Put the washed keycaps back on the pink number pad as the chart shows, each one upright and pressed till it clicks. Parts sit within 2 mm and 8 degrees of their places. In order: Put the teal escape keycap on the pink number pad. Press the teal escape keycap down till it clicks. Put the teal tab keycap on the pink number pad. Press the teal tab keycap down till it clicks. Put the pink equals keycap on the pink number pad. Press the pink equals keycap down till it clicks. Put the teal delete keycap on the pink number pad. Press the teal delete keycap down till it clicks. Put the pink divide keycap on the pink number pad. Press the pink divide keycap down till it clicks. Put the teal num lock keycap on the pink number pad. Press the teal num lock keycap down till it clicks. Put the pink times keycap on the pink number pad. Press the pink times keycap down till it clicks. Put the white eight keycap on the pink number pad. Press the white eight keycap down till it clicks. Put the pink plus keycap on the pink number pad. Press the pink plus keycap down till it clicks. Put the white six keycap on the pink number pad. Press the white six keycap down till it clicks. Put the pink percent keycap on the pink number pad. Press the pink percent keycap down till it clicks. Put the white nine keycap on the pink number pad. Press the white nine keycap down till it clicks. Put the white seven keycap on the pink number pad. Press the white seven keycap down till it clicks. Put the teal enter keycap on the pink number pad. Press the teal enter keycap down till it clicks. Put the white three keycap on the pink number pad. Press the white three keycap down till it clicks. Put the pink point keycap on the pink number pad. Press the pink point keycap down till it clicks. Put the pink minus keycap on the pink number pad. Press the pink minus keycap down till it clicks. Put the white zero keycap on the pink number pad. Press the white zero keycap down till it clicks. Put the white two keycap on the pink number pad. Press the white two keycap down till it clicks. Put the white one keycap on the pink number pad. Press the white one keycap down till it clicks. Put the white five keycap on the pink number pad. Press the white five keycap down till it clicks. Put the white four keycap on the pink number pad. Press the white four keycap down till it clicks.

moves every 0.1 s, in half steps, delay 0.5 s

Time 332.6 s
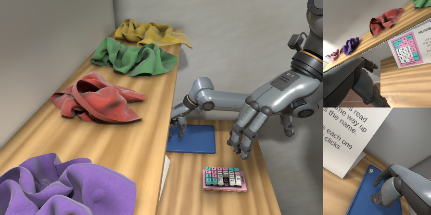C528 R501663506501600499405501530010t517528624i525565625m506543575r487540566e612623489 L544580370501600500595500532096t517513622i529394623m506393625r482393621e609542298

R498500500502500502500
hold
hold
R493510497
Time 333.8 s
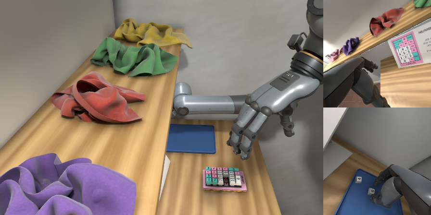C528 R488671512500600500407500536010t517528624i525565625m506543575r487540566e598619487 L544580370501600500595499532096t517513622i529394623m506393625r482393621e609542298

Rt500505500i500494500
hold
Rt500504500i500494500
Rt500500499i500497500
Rt500501500i500497499m500500499
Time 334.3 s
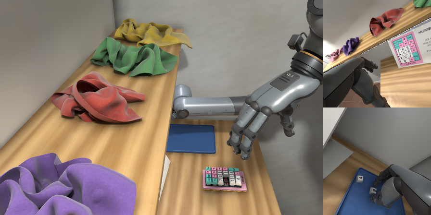C528 R488671512500600500407500536009t517528624i525564625m506543575r487540566e598619486 L544580370501600500595499532096t517513622i529394623m506393625r482393621e609542298

Rt500502499m500500498r500500499
Ri500499499r500500498
hold
Rm500500499
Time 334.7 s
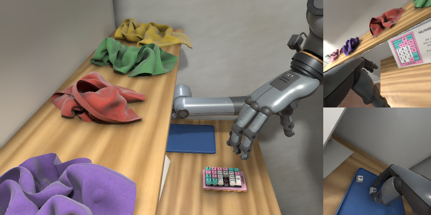C528 R488671512500600500407500536003t517532624i525559626m506543575r487540566e598619486 L544580370501600500595499532096t517513622i529394623m506393625r482393621e609542298

R500496500
R500486500
R502476502500498500500
R506478499500492500500
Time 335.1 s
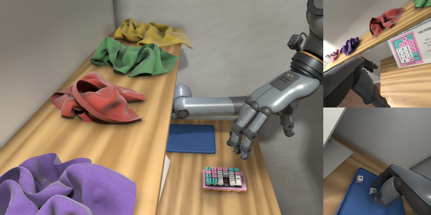C528 R488671512500600500407500536003t516532623i525559625m506544573r487540565e598619486 L544580370501600500595499532096t517513622i529394623m506393625r482393621e609542298

R513486495500482500500
R528486488500466500500
R547480479500450500500
R566480465498434498500
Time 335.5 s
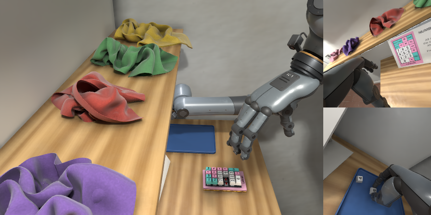C528 R488669512500600500406500535003t516532623i525559625m506544572r487540564e598619487 L544580370501600500595499532096t517513622i529394623m506393625r482393621e609542298

R581482451498422498500
R591484437498418498500
R594488424500416498500
R592490408503418495500
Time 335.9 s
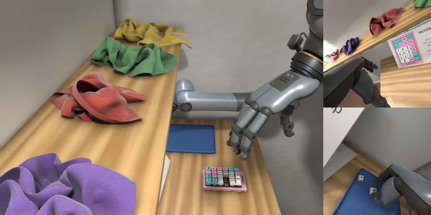C528 R492666510500600501401500517003t516532623i525559625m506544572r487540564e606619493 L544580369501600500595499532096t517513622i529394623m506393625r482393621e609542298

R589492394505422493500
R585496385508432492500
R582498379510442492500
R577500376513452493500
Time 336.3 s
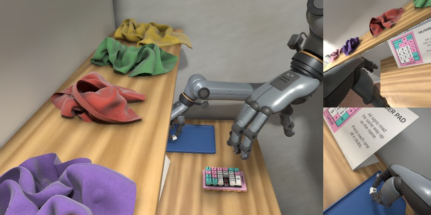C528 R510662498500600501408500462003t516532623i525559625m506544572r487540564e621615503 L544580370501600500595499532096t517513622i529394623m506393625r482393621e609542298

R569504376511460495500e498508492
R557506387509474496500
R545506406507484496500
R529506434504492499500
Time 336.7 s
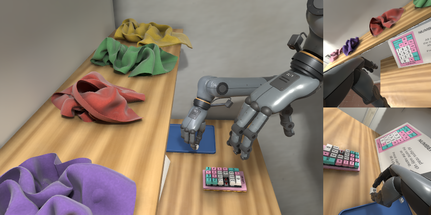C528 R528661476502600508440507420003t516532623i525559625m506544572r487540564e627611508 L544580370501600500595499532096t517513622i529394623m506393625r482393621e609542298

R516506462500496500500
R508502482
hold
R500500500
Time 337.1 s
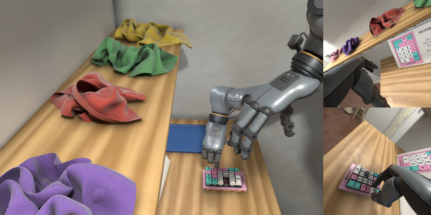C528 R542661451502599517463516409003t516532623i525559625m506544572r487540564e626613506 L544580369501600500595499532096t517513622i529394623m506393625r482393621e609542298

hold
hold
R500504502500502500500
R501508504500504500500
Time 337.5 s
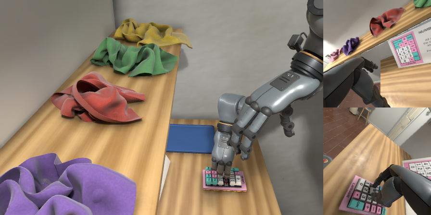C528 R546662444501598518465517408003t516532623i525559625m506544572r487540564e626614504 L544580370501600500595499532096t517513622i529394623m506393625r482393621e609542298

R502512502
R502514502500502500500
R500512500
R500510500
Rt502501500i500498499
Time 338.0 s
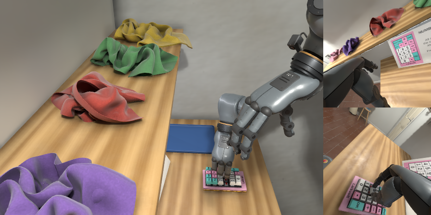C528 R546663444502598518464517408003t516532623i525559625m506544572r487540564e626615504 L544580370501600500595499532096t517513622i529394623m506393625r482393621e609542298

hold
R500502500
hold
Rt501501500
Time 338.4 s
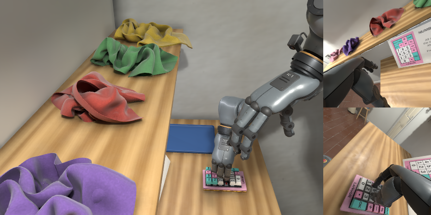C528 R546666444502598518463517409003t516532623i525559625m506544572r487540564e627615504 L544580370501600500595499532096t517513622i529394623m506393625r482393621e609542298

Rt500501500i500499500
Rt500499500i500501500
Ri500502500
Rt500498500i500502500
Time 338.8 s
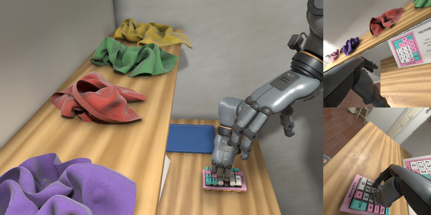C528 R546666444502598518463517409004t517531623i525559625m506544572r487540564e627615504 L544580370501600500595499532096t517513622i529394623m506393625r482393621e609542298

Rt500497500i500503500
hold
Rt500497500
Rt500497500i500502500
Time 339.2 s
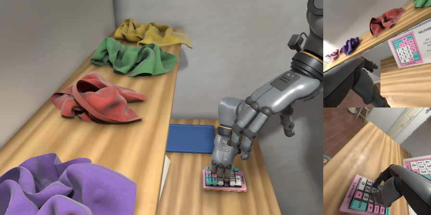C528 R546666444502598518463517409004t517531623i525560625m506544572r487540564e627615504 L544580369501600500595499532096t517513622i529394623m506393625r482393621e609542298

R500500500
R500496500498500500500
R500488502482500502500i500502501
R500480502464500504500
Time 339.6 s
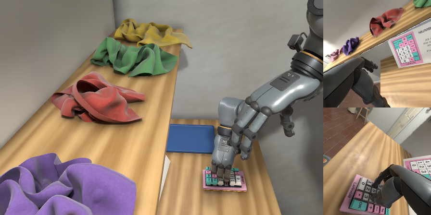C528 R546666444502598518463517409007t517529623i525562624m506544572r487540564e627615504 L544580370501600500595499532096t517513622i529394623m506393625r482393621e609542298

R499482494450500505500e543504492
R497488488444500506500t500501501m500500501r500500501e539512483
R496502493462500504500m500500502r500500502e523510485
R498514498m500500502
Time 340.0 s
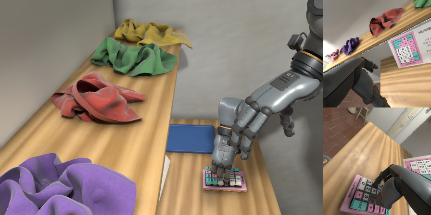C528 R546665444502599516463515408010t517527623i525563624m506544572r487540564e628615504 L544580370501600500595499532096t517513622i529394623m506393625r482393621e609542298

R498526498t500501500i500501500
R500532498500500500500
R502534500
hold
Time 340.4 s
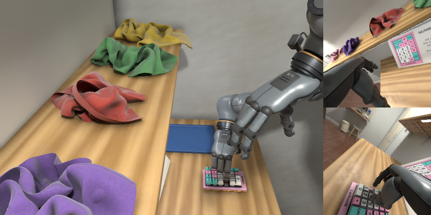C528 R545662442498598480463481409011t517527624i525564625m506543573r487540565e636616502 L544580370501600500595499532096t517513622i529394623m506393625r482393621e609542298

R499530494
R498530492
R498526492t498497501 L493502497
R499504494
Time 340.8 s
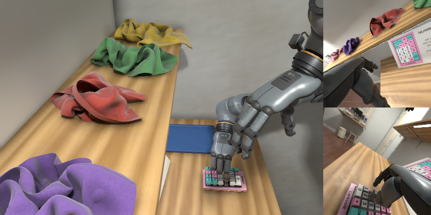C528 R545664442497598478463479410009t518529623i525565625m506543574r487540566e636616502 L545579370500600500595500532096t517513622i529394623m506393625r482393621e609542298

R499482496t497497501
R495476507498504500500
R493480526502510500500t500499500 L500498502
R487488552506522499500t501501500m500500501
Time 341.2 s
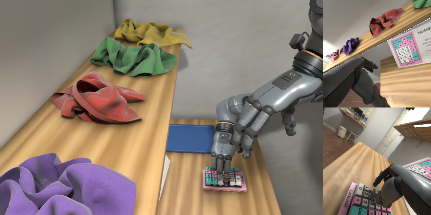C528 R545664442497598479463480409008t518529623i525565625m506543574r487540566e635616502 L545579370500600500595500532096t517513622i529394623m506393625r482393621e609542298

R478490577510532500500 L503498503
R464494598514540497500
R450496609515546495500e501498504
R441498611517548492500e484502500
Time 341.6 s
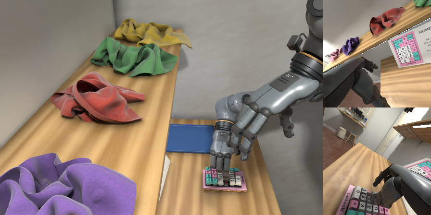C528 R544661443498598479461479410011t515527624i525565625m506543574r487540566e636615503 L544580369501600500595499532096t517513622i529394623m506393625r482393621e609542298

R434500609516550490500e465504500
R424500603512550491500 L500500498
R415504599509550494500
R407508590505550497500
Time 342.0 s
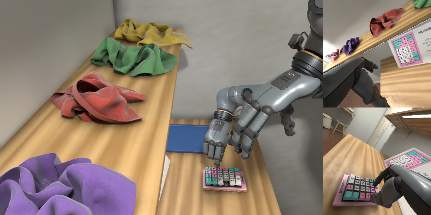C528 R538659461495599488440487421010t516528624i525565625m506543575r487540566e639614505 L544579370501600500595499532096t517513622i529394623m506393625r482393621e609542298

R399510580504550499500
R388512558502550502500
R381514535502548502500
R390516514502542502500
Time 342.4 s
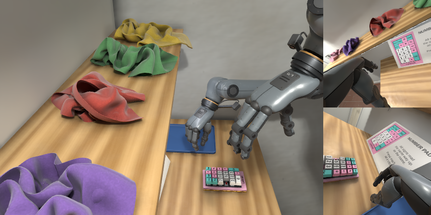C528 R521659487500600498412499452010t516528624i525565625m506543575r487540566e629615504 L544579370501600500595499532096t517513622i529394623m506393625r482393621e609542298

R408516502502536502500
R438516495502526502500
R464510494503516503500
R485506495
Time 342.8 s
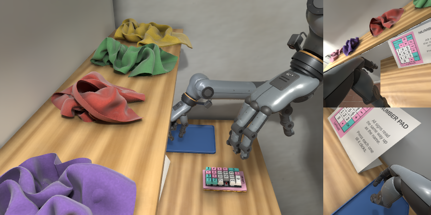C528 R501662500501600499402501482010t516528624i525565625m506543575r487540566e609616498 L544579370501600500595500532096t517513622i529394623m506393625r482393621e609542298

hold
hold
hold
R495508497
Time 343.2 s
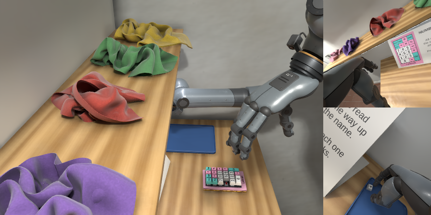C528 R484665501501600499400501506010t516528624i525565625m506543575r487540566e596616491 L544580369501600500595499532096t517513622i529394623m506393625r482393621e609542298

R490518494
R493524495
R498524498
R502516500
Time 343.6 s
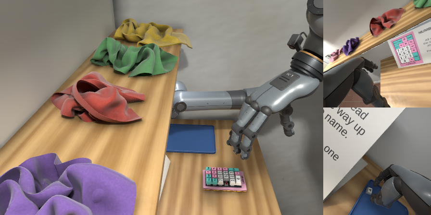C528 R482666501500600500400500507010t516528624i525565625m506543575r487540566e595616490 L544580370501600500595499532096t517513622i529394623m506393625r482393621e609542298

L502500500
hold
R500500500
Rt501504500i500496500
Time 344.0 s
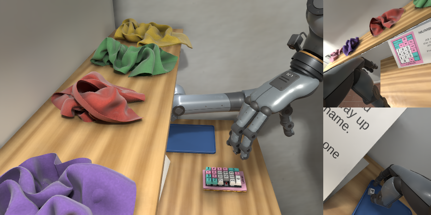C528 R481670500500600500400500507010t516528624i525565625m506543575r487540566e594616488 L544580370501600500595499532096t517513622i529394623m506393625r482393621e609542298

Rt500506500i499494500
Ri499494500
Rt500505500i499494500
Rt501502499i500497499
Rt501502499m500500499r500500499
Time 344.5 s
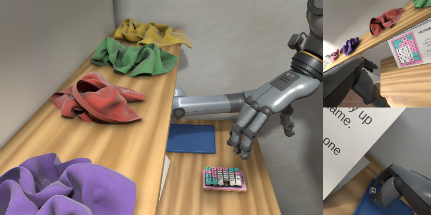C528 R481671500500600500400500507009t516529624i525564625m506543575r487540566e594616488 L544580370501600500595499532096t517513622i529394623m506393625r482393621e609542298

Rm500500498
Rr500500498
Rm500500498
hold
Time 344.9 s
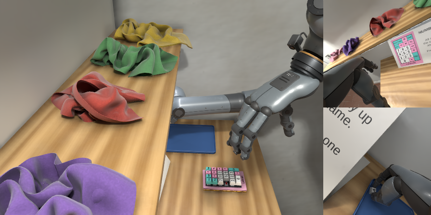C528 R481671500500600500400500507002t516533624i525559626m506543575r487540566e594616488 L544580370501600500595499532096t517513622i529394623m506393625r482393621e609542298

R500498500
R500488500
R502476500
R508476500500510500500
R521482502500522498500
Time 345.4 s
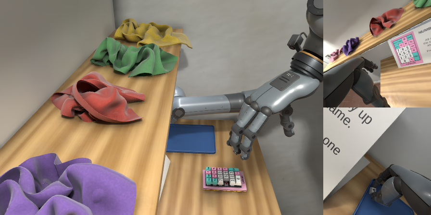C528 R481671500500600500400500507003t517532624i525559625m506544572r487540564e594616488 L544580370501600500595499532096t517513622i529394623m506393625r482393621e609542298

R548488502500542500500
R572488502502562500500
R597492503502578500500
R608496505500588500500
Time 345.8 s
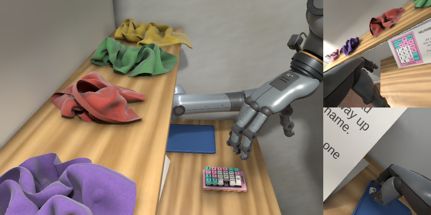C528 R482667500500600500401500512003t517532624i525559625m506544572r487540564e595616489 L544580370501600500595499532096t517513622i529394623m506393625r482393621e609542298

R604502506500584500500
R587506503502572500500
R560512503502552498500
R535512502502532498500
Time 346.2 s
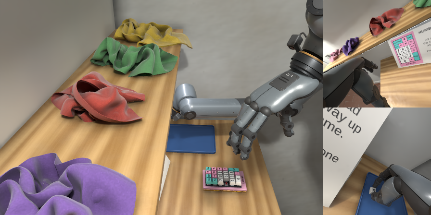C528 R496665501500600500413500550003t517532624i525559625m506544572r487540564e607624483 L544580370501600500595499532096t517513622i529394623m506393625r482393621e609542298

R516508500502516498500
hold
hold
hold
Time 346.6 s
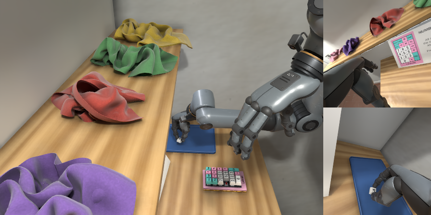C528 R515666502499600500450500587003t517532624i525559625m506544572r487540564e617630473 L544580369501600500595499532096t517513622i529394623m506393625r482393621e609542298

R500510500
R500522500
R500522500
R500514500
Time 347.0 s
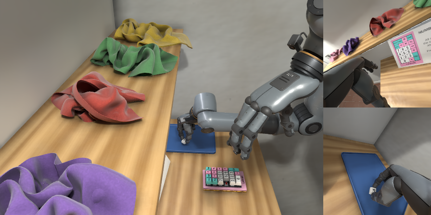C528 R517667502500600500457500590003t517532624i525559625m506544572r487540564e617630471 L544580370501600500595499532096t517513622i529394623m506393625r482393621e609542298

hold
R502502500
hold
R500500500
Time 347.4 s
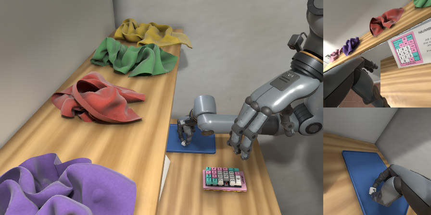C528 R517670502500600501456500590003t517532624i525559625m506544572r487540564e617630471 L544580370501600500595499532096t517513622i529394623m506393625r482393621e609542298

Rt500502500
Rt500501500i500499500
Rt500499500i500501500
Ri500502500
Rt500498500i500502500
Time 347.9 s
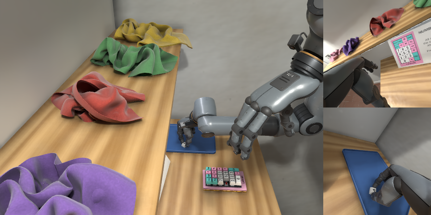C528 R517671502500600501456500590003t517532624i525559625m506544572r487540564e617630471 L544580370501600500595499532096t517513622i529394623m506393625r482393621e609542298

Rt500497500i500503500
Rt500497500i500504500m500500501r500500501
Rm500500502r500500502
hold
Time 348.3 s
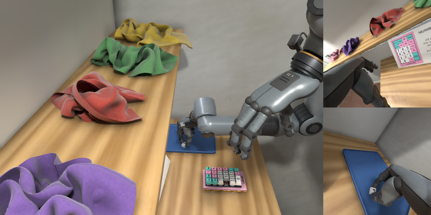C528 R517671502500600500456500590004t516531624i525561625m506544572r487540564e617630471 L544580370501600500595499532096t517513622i529394623m506393625r482393621e609542298

hold
Rm500500501r500500501
hold
R500498500
